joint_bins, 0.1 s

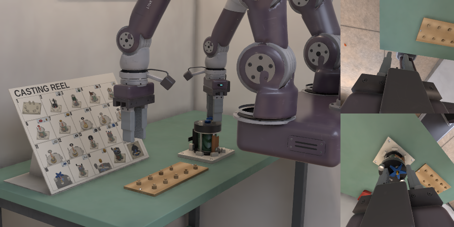R joints 9 24 32 92 0 31 121, 441 -252 987, -1 0 -100, -77 64 0, 48. L joints 12 6 33 111 0 30 -12, 362 251 1038, 0 0 -100, -1 -100 0, 32. Torso joints 797. Base. Camera -401 1183 1348, 57 -80 -21, -81 -58 1

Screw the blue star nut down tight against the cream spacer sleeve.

128 128 128 128 128 128 169 121 128 128 128 128 128 128 128 86 128 128 128 128
